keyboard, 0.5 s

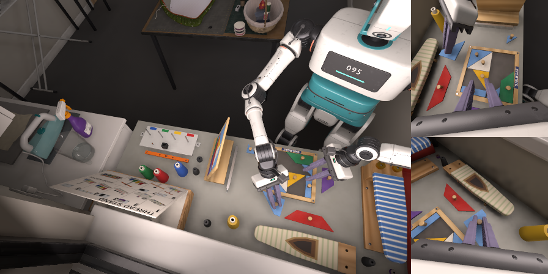R 157 935 161, 19 82 -54, -94 -1 -34, 14. L 301 916 275, -47 88 -3, -6 0 100, 30. Base. Camera 1013, -13 88 46, 99 14 0

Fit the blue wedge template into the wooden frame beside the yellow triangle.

R> d28 w21 e21 x7 L> a5 r1 s113 e13 j2
